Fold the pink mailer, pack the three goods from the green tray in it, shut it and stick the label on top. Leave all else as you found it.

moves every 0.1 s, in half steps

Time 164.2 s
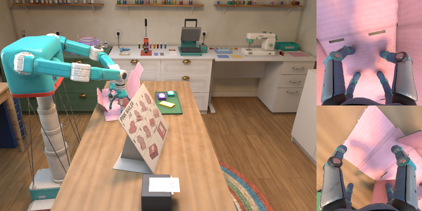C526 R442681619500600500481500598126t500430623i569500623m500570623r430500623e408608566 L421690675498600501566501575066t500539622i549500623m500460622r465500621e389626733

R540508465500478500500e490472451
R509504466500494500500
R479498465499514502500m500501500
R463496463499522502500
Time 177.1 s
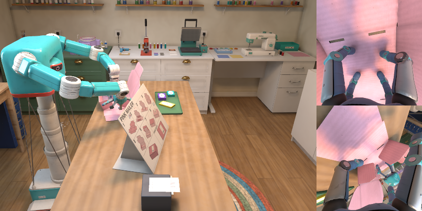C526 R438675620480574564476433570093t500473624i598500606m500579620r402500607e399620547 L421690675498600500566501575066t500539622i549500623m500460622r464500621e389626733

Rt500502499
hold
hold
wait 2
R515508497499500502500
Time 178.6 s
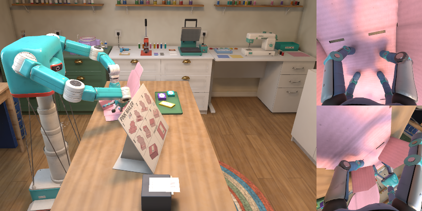C526 R436682629472565571476424560091t500475623i599500606m500580620r402500606e400629556 L421690675498600500566501575066t500539622i549500623m500460622r464500621e389626733

R520526529
R519524528
R522520515
hold
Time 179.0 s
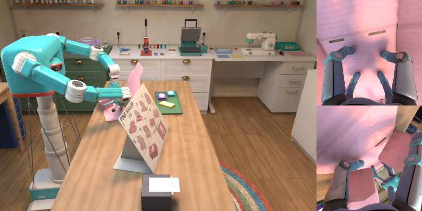C526 R434684636471564571476423559091t500475623i599500606m500580620r402500606e400631560 L421690675498600500566501575066t500539622i549500623m500460622r464500621e389626733

R527514491
hold
hold
R517512491e489480446
R507512491497502500500
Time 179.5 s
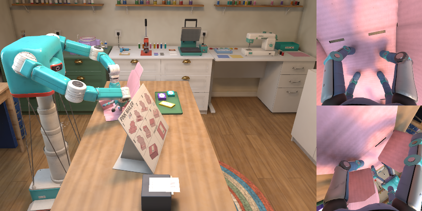C526 R434684636471564571476423560091t500475623i599500606m500580620r402500606e400631559 L421690675498600500566501575066t500539622i549500623m500460622r464500621e389626733

R503512490
R502512491500502500500
R501508496500500500500
R500508497
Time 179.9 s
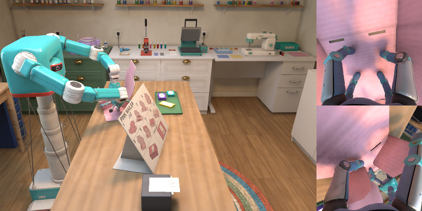C526 R430683635471564571476423559091t500475623i599500606m500580620r402500606e399630555 L421690675498600500566501575066t500539622i549500623m500460622r464500621e389626733

R504510498
hold
hold
R516508500r501500501
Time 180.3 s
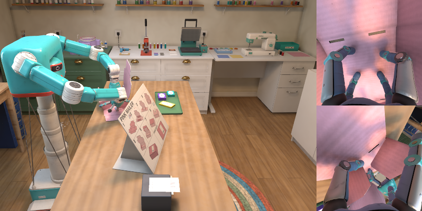C526 R429684634471564571476423560091t500475623i599500606m500580620r402500606e398630554 L421690675498600500566501575066t500539622i549500623m500460622r464500621e389626733

R522508495499504502500
R530508488499508502500
R522506482500514500500
R510506477500520500500
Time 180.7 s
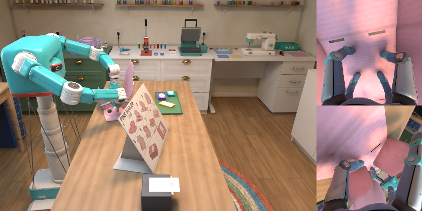C526 R431683632475564573479423561091t500475623i599500606m500580620r402500607e397630551 L421690675498600500566501575066t500539622i549500623m500460622r464500621e389626733

R498508480500522500500r500500499
R490508490499522502500
R488508499499520502500r499500499
R488508506500520500500e476468440
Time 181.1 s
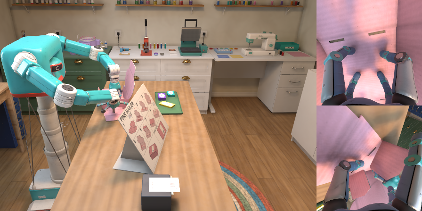C526 R427683630489564576491423564091t500475623i599500606m500580620r404500608e393629542 L421690675498600500566501575066t500539622i549500623m500460622r464500621e389626733

R495508516500516500500
R501508524499510502500
R514510518
R525510510498502499500
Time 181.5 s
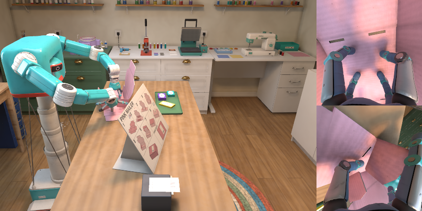C526 R425683634493564577495423564091t500475623i599500606m500580620r402500607e393628541 L421690675498600500566501575066t500539622i549500623m500460622r464500621e389626733

R529508505
R530508504i497500502
R532508505i496500503
R529508505i495500504
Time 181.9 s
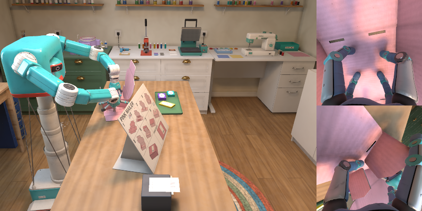C526 R429683635494564577495423564091t500475623i597500607m500580620r402500607e394629544 L421690675498600500566501575066t500539622i549500623m500460622r464500621e389626733

R523508503i496500503
Ri499500501
Ri502500499
R511508499i505500496
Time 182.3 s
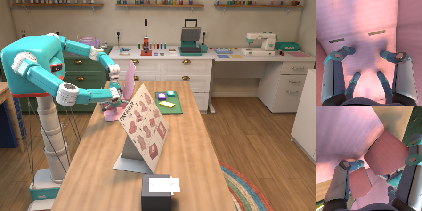C526 R430683635494564577495423564091t500475623i598500607m500580620r402500607e395629545 L421690675498600500566501575066t500539622i549500623m500460622r464500621e389626733

R506506489499498502500i505500495
R502504478499496502500i503500497
R508500471500494500500i500500499
R518498468500490500500i499500501
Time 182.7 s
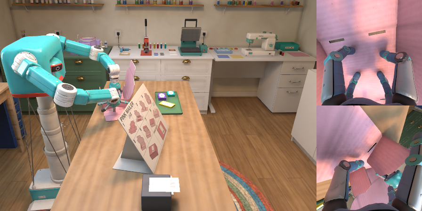C526 R429682630491564576493423563091t500475623i599500606m500580620r402500607e393628542 L421690675498600500566501575066t500539622i549500623m500460622r464500621e389626733

R523496467500488500500
R528494468500488500500
R529492470499488502500
R529492472499488502500e490468467
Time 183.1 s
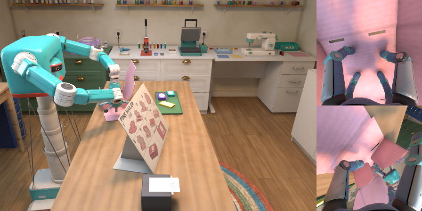C526 R432679623484564575487423562091t500475623i599500606m500580620r402500607e393627541 L421690675498600500566501575066t500539622i549500623m500460622r464500621e389626733

R521500483500492500500
hold
hold
R513506500
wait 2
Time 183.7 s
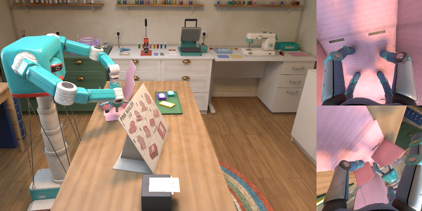C526 R433678622483564575485423562091t500475623i599500606m500580620r402500607e394626542 L421690675498600500566501575066t500539622i549500623m500460622r464500621e389626733

R516508500
hold
hold
R513508500
hold
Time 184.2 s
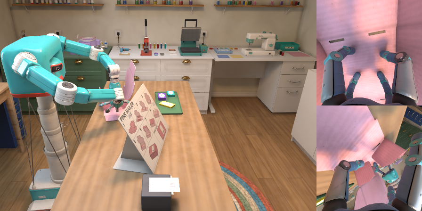C526 R433678622483564575485423562091t500475623i599500606m500580620r402500607e394626542 L421690675498600500566501575066t500539622i549500623m500460622r464500621e389626733

hold
R524498460474500495500t500488500i466500518m500484504r533500517
R533488426454496487500i462500518m500481504r537500517 L507534501
R530488432463482476500i466500514m500482503
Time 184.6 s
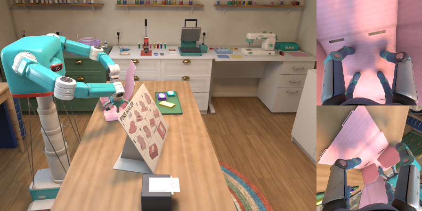C526 R436676612486579560478438576087t500465623i571500622m500566623r429500622e395619539 L421690675498600500566501575066t500539622i549500622m500460622r464500621e389626733

R522498456480466467500i480500504m500487501r520500504
R518502471490456464500i487500501m500488500r514500501
R517502478493452464500i488500500m500489500r512500500e473462453
R516504482493450464500t500494500i489500500m500489500r511500500
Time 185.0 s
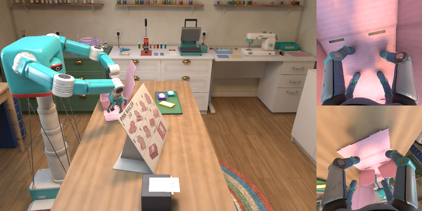C526 R437675605491586549439456566075t500463623i553500623m500552623r447500623e395614537 L421690675498600500566501575066t500539622i549500622m500460622r464500621e389626733

R516510482493450464500i489500500m500489500r511500500
R514514488493448467500t500498500i489500500m500489500r512500500
R515518491492446468500t500504500i489500500m500489500r512500500
R514524496491446470500i495500500m500495500r505500500
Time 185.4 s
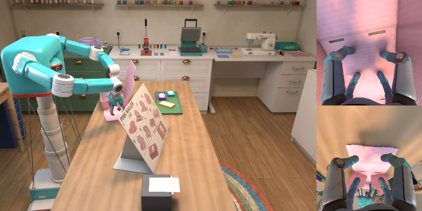C526 R438677603495591541410479537065t500461623i541500623m500540623r460500623e395614537 L421690675498600500566501575066t500539622i549500622m500460622r464500621e389626733

R511528499490446471500i495500500m500495500r505500500
R510530500488446473500t500503499i495500499m500495499r505500499e486480476
R511528499490450474500t500509498i487500497m500487497r514500497
R511518499494468485500t500500499i498500500m500499500r501500500
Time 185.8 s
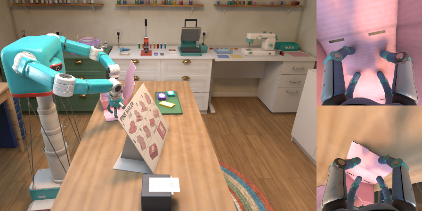C526 R438682603500595533400499501051t500468622i533500622m500532622r468500622e395614538 L421690675498600500566501575066t500539622i549500622m500460622r464500621e389626733

Rt500498501
R513506500
hold
R511508499r499500500
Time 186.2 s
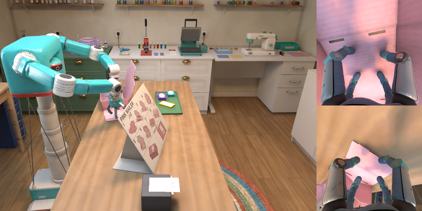C526 R438682603499595532400500499059t500464624i536500623m500536623r464500623e395614538 L421690675498600500566501575066t500539622i549500622m500460622r464500621e389626733

R508520496
R505530494
R507524495
hold
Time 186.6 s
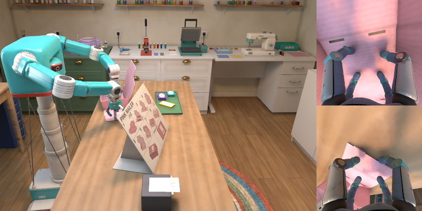C526 R437685602499595532400500499059t500464624i536500623m500536623r464500623e395616538 L421690675498600500566501575066t500539622i549500622m500460622r464500621e389626733

hold
R513508500
R513512500
R512516501
R511518499
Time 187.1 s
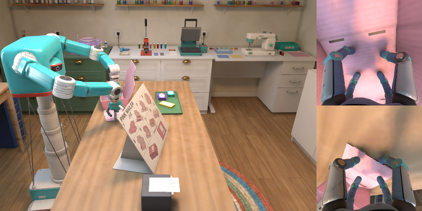C526 R437686602499595532400500499059t500464624i536500623m500536623r464500623e395617538 L421690675498600500566501575066t500539622i549500622m500460622r464500621e389626733

R511518499
R511518499
R510506500 L510506497
hold
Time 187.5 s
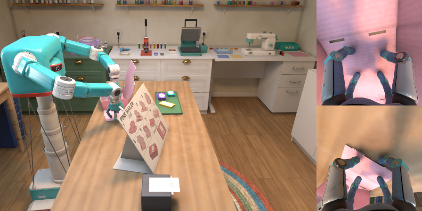C526 R437688602499595532400500499059t500464624i536500623m500536623r464500623e395617538 L421690675498600501566501575071t500542623i547500623m500458622r462500622e389626733

L511508499
hold
hold
hold
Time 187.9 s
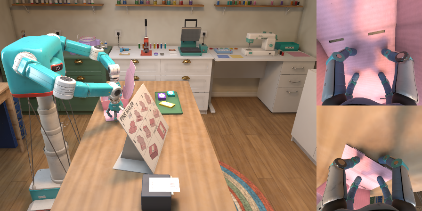C526 R437688602499595532400499499059t500464624i536500623m500536623r464500623e395617538 L422690675498600500566501575076t500545623i545500623m500455623r459500622e389626733

R509508502498500499500 L508524503502500501500t500502500i501500500m500499500r495500501
R506508505 L506538505i502500500r494500501
R506508505 L506540505503500502500r492500501
Lm500498501
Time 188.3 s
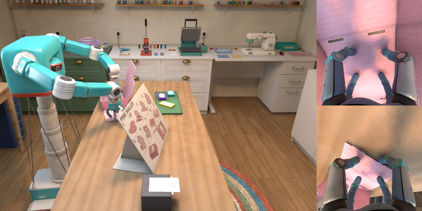C526 R436688603500595532400500499059t500464624i536500623m500536623r464500623e395617539 L422690675499600500566501575077t500545623i545500622m500455622r459500622e389626733

L508540506i502500501r490500502
Lt500503501r489500502
R512508501 Lm500498502r488500502
R510510510 L505538507r487500502
R508510519 L505536507i503500502m500497502r486500502
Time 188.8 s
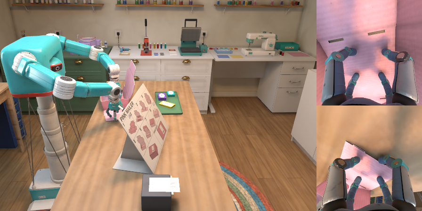C526 R436688604500595532400500499059t500464624i536500623m500536623r464500623e395617539 L422690675499600500566501575077t500545623i545500623m500455623r458500622e389626733

R507510521 Lt500504501r485500502
R505510522
R504512518 Lt500504500m500496501r484500501
Ri495500500 Li504500501
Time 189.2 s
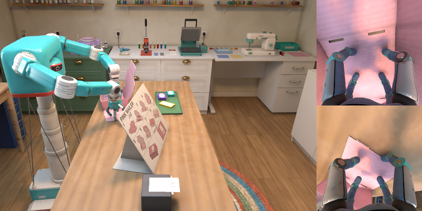C526 R436687606501595531400501499059t500464624i543500623m500536623r464500623e396617540 L422690675498600500566501575078t500546624i545500623m500455623r458500623e389626733

Ri492500500 Lr483500501
Ri490500500 Lt500501500m500495501r482500501
Ri489500500 Lt500498500i505500501r481500501
R504514514i488500500 L506536505
R505514517i486500500 Lr480500500
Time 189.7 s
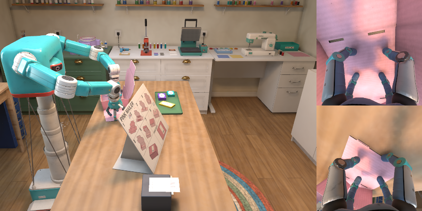C526 R436687607501595530400501499059t500463624i544500623m500536623r464500623e396617541 L422690675498600499566502575079t500547623i545500623m500455623r458500623e389626734

R503514515i484500500 Lm500494501r479500500
Ri482500499 Lr478500500
R504516514i480500499 Li506500500m500494500r478500499
Ri478500498 Lr478500499
R504516514502500501500i477500498 Lm500493500r478500499
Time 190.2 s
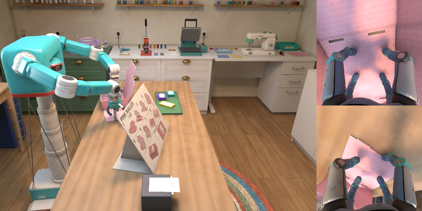C526 R436687607501596529400501499059t500463624i545500624m500536623r464500623e397617541 L422690675498600499566502575079t500547623i545500623m500455623r453500623e389626734

R502508517490500500500i475500497 L506534505i506500501r480500499
R501498521478500495500i475500496 Li506500501r485500500
R501490524471500492500i474500495 Lr489500500
R503488525468500492500i472500494 Li506500501r496500500
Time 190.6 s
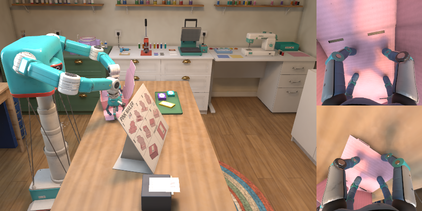C526 R435686608504599516400504498059t500463624i544500625m500536623r464500623e400614546 L422690675498600500566501575079t500546623i546500623m500454623r440500623e389626734

R502488527468500492500i471500493 Lr501500501
R502490530468502492500i471500492 Lr504500501
R502492532468502492500i471500491 Lr507500501
R501494534465500493500i470500490 Lr509500501
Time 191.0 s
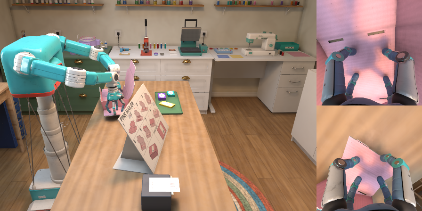C526 R434682610511599487401510497059t500463624i541500625m500536623r464500623e405610557 L422690675498600500566501575079t500546623i546500623m500454623r439500623e389626734

R500498538466500491500i470500490 Li506500501r512500501
R500500538471500492500i471500490 Li506500501r515500501
R502504530482498496500i470500489 Lr517500500
Ri470500489 Lr519500500
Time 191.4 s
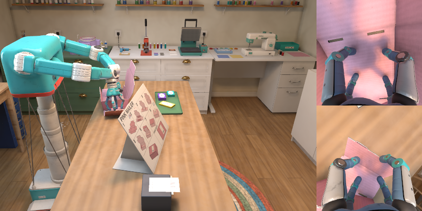C526 R433680614516592465401515494059t500463624i539500623m500536623r464500623e409609570 L422690675498600500566501575080t500546623i547500623m500453623r443500623e389626733

R508512516502500501500i471500489 Lr519500500
Lr518500500
R508514516i472500490 Lr516500500
Lr515500500
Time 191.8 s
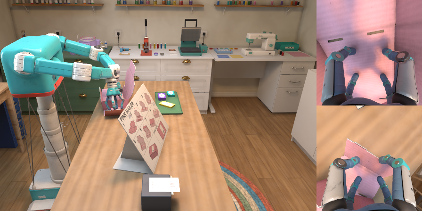C526 R433679614516592464401515494059t500463624i537500622m500536623r464500623e409609571 L422690675498600500566501575080t500546623i547500623m500453623r452500622e389626733

Li505500501r513500500
hold
Li504500501m500496501
hold
Ri472500491
Li503500501r510500501
R507514513507498501500t500496499i475500492m500504500r496500500 Lm500497501r509500501
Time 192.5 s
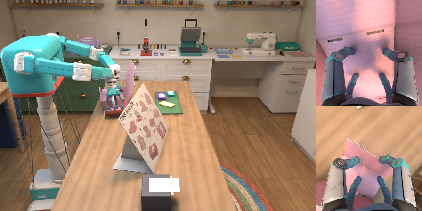C526 R433679614516592464401515494059t500463624i537500622m500536623r464500623e409609571 L422690675498600500566501575081t500547623i548500623m500453623r456500622e389626733

R509516505518498504500t500488500i484500496m500513500r488500500 Lr508500501
R512518494529498508500t500481500i493500500m500520500r481500500e487486426 Lr507500501
R514518488534498509500t500484500i497500501 Li502500501
R513514487534500509500i499500501 Lr506500501
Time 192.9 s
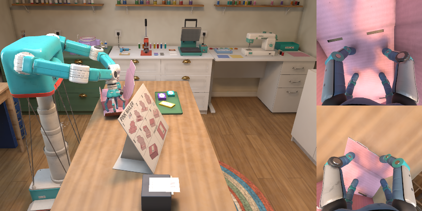C526 R434681612514596476401513495086t500450624i539500623m500549624r451500624e407608562 L422690675498600499566502575081t500547623i548500623m500453623r457500623e389626733

R515508484531500509500i501500500 Lr505500501
R516506480527500508500i504500501 Li501500501m500498500
R517504475521500506500i511500500 Lr504500501
R517500472516502505500i514500500 Lr503500501
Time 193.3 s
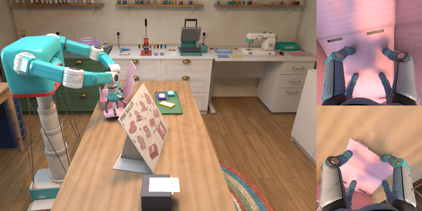C526 R435681607508600499400508498099t500444623i543500625m500556623r444500623e403610550 L422690675498600499566502575081t500547623i548500623m500453623r457500623e389626733

R519488459512508504500i512500499
R522480446506516505500i508500499 Li500500501r502500502
R524490435501534506500 Lm500499501
R526506431498550509500 Lr501500502
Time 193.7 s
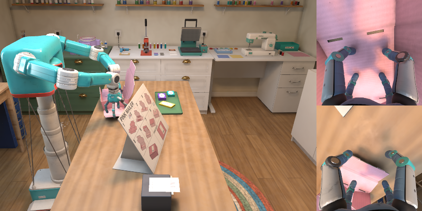C526 R437677598506600504400505507099t500444623i554500624m500556623r444500623e398607541 L422690675498600500566501575081t500547623i548500623m500453623r457500623e389626733

R534520435497556508500 Li499500501r500500502
R539530441497556508500 Lm500499500r500500501
R533550462496540505500 Lr499500501
R524562483498522503500e485502478 Li499500500r498500501
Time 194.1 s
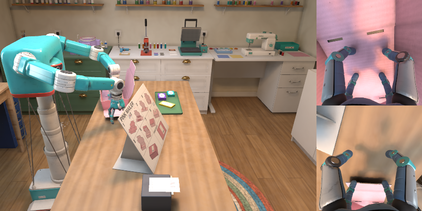C526 R442683584501600501412501548099t500444623i555500623m500556623r444500623e397610540 L422690675498600499566502575081t500547623i548500623m500453623r457500623e389626733

R518544494498510503500e483492474 Lm500500499
R514518498i501500500 Li498500501m500501500r497500502
Li498500501
Lr496500502
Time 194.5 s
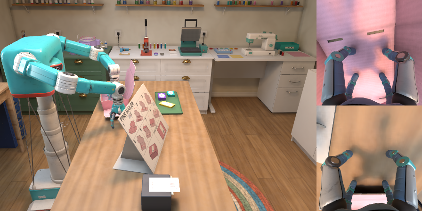C526 R443688583500600500415500552099t500444623i556500623m500556623r444500623e398612541 L422690675499600500566501575081t500547623i547500623m500453623r456500623e389626733

R510506503 Li498500501
R507508513 Lr496500502
R505512522 L503536505r495500502
R507510521 Li497500501
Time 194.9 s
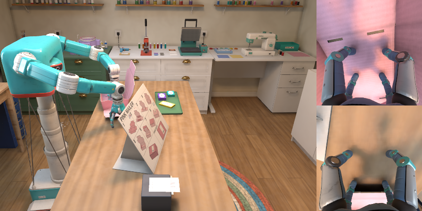C526 R442689586500600500415500552099t500444623i556500623m500556623r444500623e398613542 L422690675499600499566501575081t500547623i547500623m500453623r456500623e389626734

R509508512500500500500 Lm500502501r494500502
R510506510
R509506512r499500500 Lr493500502
hold
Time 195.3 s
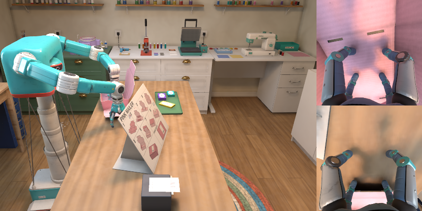C526 R442689586500600500415500552098t500444623i556500623m500555624r445500623e398613543 L422690675499600499566501575081t500547623i547500623m500453623r456500623e389626734

Rr498500500 Lr492500502
hold
Li496500501m500503500r491500501
Rm500502499r497500499
R509500512 Lr490500501
R509494515m500503499 L503534505
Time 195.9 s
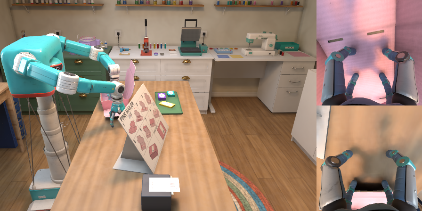C526 R442688587500600500415500552097t500444623i556500623m500555623r445500623e398613542 L422690675499600500566501575080t500547623i547500623m500453623r455500623e389626734

R509490515 Lt500499500r490500502
R509488515r496500500 Lr490500502
R507488513m500504500
R509488512 Lm500503501r490500502
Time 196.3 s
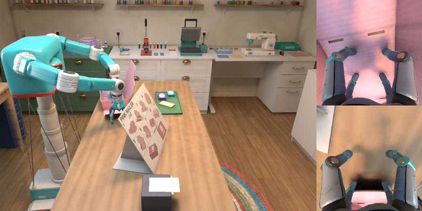C526 R441684589501600501415500552099t500444623i556500623m500556623r444500623e399611542 L422690675499600500566501575079t500546623i546500623m500454623r454500623e389626734

R506488515r497500499
R505486519
R505484522 Li498500501r489500501
R506484525 Lt500501500
